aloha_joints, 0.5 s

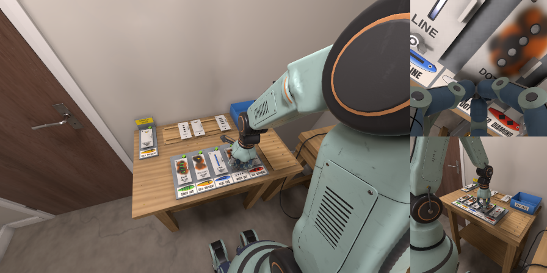R joints 7 8 131 2 32 71, 327 -43 41, 0 0 -100, 18 -98 0, 7, tips 0 -13 145, 9 2 145, -10 6 146. Torso joints 240. Base. Head -16 50. Camera 48 189 621, 62 -18 -77, -28 -96 0
[0.123, 0.143, 2.283, 0.030, 0.552, 1.241, 0.05, 0.000, -0.013, 0.145, 0.009, 0.002, 0.145, -0.010, 0.006, 0.146, 0.240, 0.000, 0.000, 0.000, -0.279, 0.872]

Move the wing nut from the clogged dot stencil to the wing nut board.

[0.124, 0.114, 2.272, 0.029, 0.593, 1.245, 0.00, 0.000, -0.006, 0.142, -0.004, -0.001, 0.139, 0.003, -0.001, 0.138, 0.240, 0.000, 0.000, 0.000, -0.281, 0.870]
